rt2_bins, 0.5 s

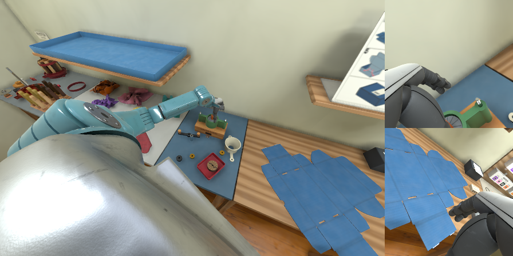R 385 -398 155, 0 0 -100, 100 0 0, 96, tips 15 -12 123, 21 106 124, 4 106 125. L 560 345 183, 13 -21 -97, -94 -32 -6, 96, tips 15 10 124, 24 -103 125, 7 -104 126. Base. Head 47 50. Camera 82 56 699, 44 47 -77, 73 -68 0

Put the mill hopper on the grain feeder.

0 128 128 128 128 128 128 0 128 128 128 128 128 128 128 128 128 124 91 118 144 129 62 0 128 128 128 128 126 127 128 128 128 128 128 128 128 128
